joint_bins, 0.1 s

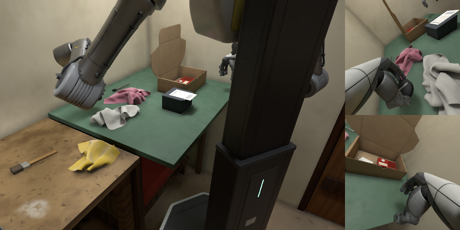R joints -17 14 -13 127 2 -72 14, 421 -289 913, 0 0 -100, 100 1 0, 63, tips 12 11 134, 25 90 135, 7 90 135, -11 91 132. L joints -3 39 -3 106 62 -69 -41, 488 396 894, 0 0 -100, -65 76 0, 47, tips 13 -17 134, 25 -78 135, 7 -82 135, -11 -75 131. Torso joints 914. Base. Camera -532 507 1350, 78 -38 -50, -43 -90 3

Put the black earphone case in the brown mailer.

128 128 128 128 128 128 128 155 128 128 128 128 128 128 128 128 128 128 128 128 127 128 128 139 126 124 137 80 128 128 128 128 128 128 128 128 128 128 128 128 128 128 128 128
